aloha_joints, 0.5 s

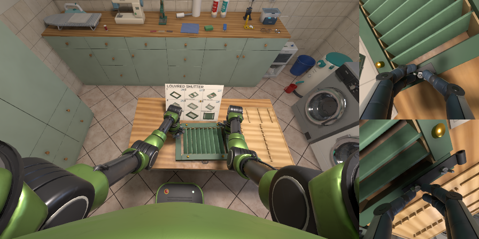R joints 12 20 58 -3 -107 18, 518 -356 69, 10 -27 -96, 89 -41 21, 11, tips 0 -15 145, 12 13 146, -12 13 146. L joints -21 23 52 3 -105 -17, 508 14 68, 6 -27 -96, -83 53 -20, 11, tips 0 15 146, 12 -13 147, -12 -14 147. Torso joints 830. Base. Camera 101 0 999, 49 1 -87, 2 -100 0
[-0.369, 0.408, 0.900, 0.056, -1.829, -0.291, 0.09, 0.000, 0.015, 0.146, 0.012, -0.013, 0.147, -0.012, -0.014, 0.147, 0.212, 0.342, 1.004, -0.051, -1.862, 0.313, 0.08, 0.000, -0.015, 0.145, 0.012, 0.013, 0.146, -0.012, 0.013, 0.146, 0.830, 0.000, 0.000, 0.000]

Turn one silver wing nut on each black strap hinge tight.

[-0.466, 0.467, 0.806, -0.428, -1.591, -1.299, 0.09, 0.000, 0.014, 0.145, 0.012, -0.013, 0.147, -0.012, -0.013, 0.147, 0.315, 0.400, 0.915, 0.425, -1.624, 1.335, 0.09, 0.000, -0.014, 0.145, 0.012, 0.014, 0.146, -0.012, 0.013, 0.146, 0.830, 0.000, 0.000, 0.000]
